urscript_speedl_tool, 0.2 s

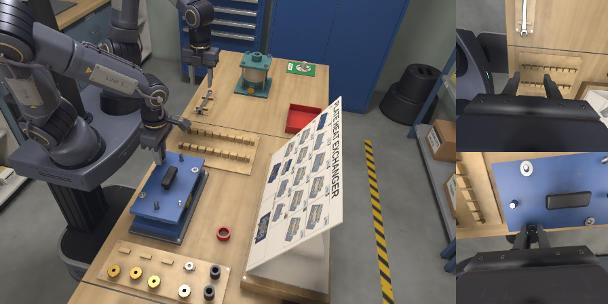R -173 646 676, 0 100 -1, -24 -1 -97, 21. L -69 553 954, 0 100 0, 97 0 -24, 50. Base. Camera 756, 3 67 74, 100 -4 0

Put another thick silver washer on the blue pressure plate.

speedl(in_tool([-0.001, -0.001, 0.027, -0.04, -0.01, 0.00]), a=5) # right
rq_move(255) # right
speedl(in_tool([0.000, 0.000, 0.000, 0.00, 0.00, 0.00]), a=5) # left
rq_move(139) # left
set_base([0.000, 0.000, 0.00])
